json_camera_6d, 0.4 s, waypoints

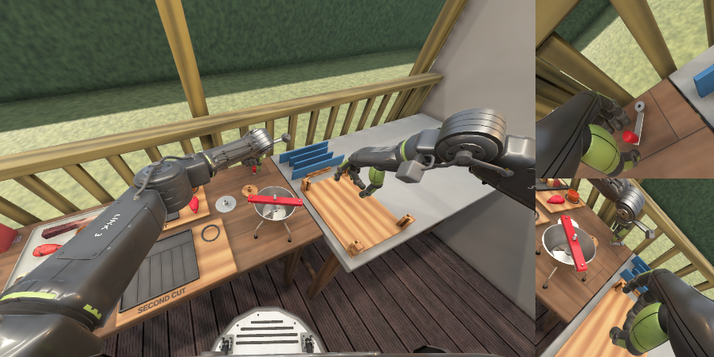R 218 21 456, 0 69 72, -58 -59 56, 27, tips 15 22 124, 21 94 126, 6 33 110, -12 70 122, -28 72 109. L -52 -51 765, 0 69 72, 43 65 -62, 37, tips 15 -21 124, 21 -73 126, 4 -73 126, -12 -73 122, -28 -76 109. Base. Camera 559, 0 -69 -72
{"right": {"position": [0.218, 0.021, 0.456], "rotation": [-0.814, 0.421, -0.400, -0.581, -0.588, 0.562], "gripper": 0.027, "thumb": [0.015, 0.022, 0.124], "index": [0.021, 0.094, 0.126], "middle": [0.006, 0.033, 0.110], "ring": [-0.012, 0.070, 0.122], "little": [-0.028, 0.072, 0.109]}, "left": {"position": [-0.052, -0.051, 0.765], "rotation": [0.902, -0.310, 0.301, 0.432, 0.652, -0.623], "gripper": 0.037, "thumb": [0.015, -0.021, 0.124], "index": [0.021, -0.073, 0.126], "middle": [0.004, -0.073, 0.126], "ring": [-0.012, -0.073, 0.122], "little": [-0.028, -0.076, 0.109]}, "base": [0.000, 0.000, 0.000]}

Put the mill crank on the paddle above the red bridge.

{"right": {"position": [0.218, 0.021, 0.456], "rotation": [-0.814, 0.421, -0.400, -0.581, -0.588, 0.562], "gripper": 0.026, "thumb": [0.015, 0.022, 0.124], "index": [0.021, 0.095, 0.126], "middle": [0.006, 0.033, 0.110], "ring": [-0.012, 0.070, 0.122], "little": [-0.027, 0.073, 0.109]}, "left": {"position": [-0.052, -0.045, 0.772], "rotation": [0.902, -0.313, 0.298, 0.432, 0.651, -0.624], "gripper": 0.038, "thumb": [0.015, -0.020, 0.124], "index": [0.021, -0.073, 0.126], "middle": [0.004, -0.072, 0.125], "ring": [-0.012, -0.074, 0.122], "little": [-0.028, -0.076, 0.109]}, "base": [0.000, 0.000, 0.000]}
